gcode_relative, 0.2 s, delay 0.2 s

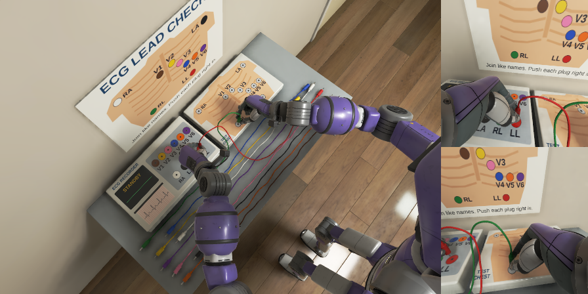R 616 -94 80, 25 52 -82, 93 -37 5, 0, tips 10 36 125, 16 57 125, 7 44 67, -10 42 59. L 651 76 98, 22 -54 -81, -93 -37 0, 0, tips 11 -37 124, 16 -57 126, 7 -45 62, -10 -43 56. Base. Camera 401 243 1054, 20 -21 -96, -75 -66 -1

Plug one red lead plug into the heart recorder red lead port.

T1 G91 G1 X0.7 Y-0.1 Z-4.2 A0.2 B2.8 C0.0 S0.0
T2 G91 G1 X0.7 Y0.6 Z-4.0 A-0.3 B0.4 C0.0 S0.0
